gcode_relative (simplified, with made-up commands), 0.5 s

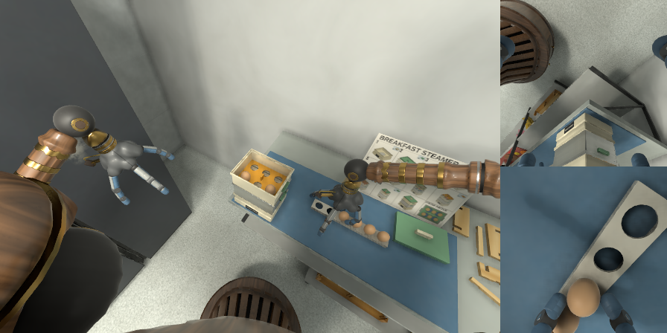R 541 -291 872, -14 -11 -98, 82 -58 -5, 167, tips 0 -142 158, 140 0 160, 0 45 180, -45 0 180. L 419 477 1095, 9 -26 -96, 44 88 -20, 195, tips 0 110 179, 110 0 179, 0 -110 179, -110 0 179. Base. Camera 108 18 1691, 59 13 -79, 22 -98 0

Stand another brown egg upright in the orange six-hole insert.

T1 G91 G1 X0.0 Y0.0 Z0.0 A0.0 B0.0 C0.0 S159.4
T1 M100 (middle) 0.2 -6.4 -1.2
T1 M100 (ring) 6.2 -0.1 -1.2
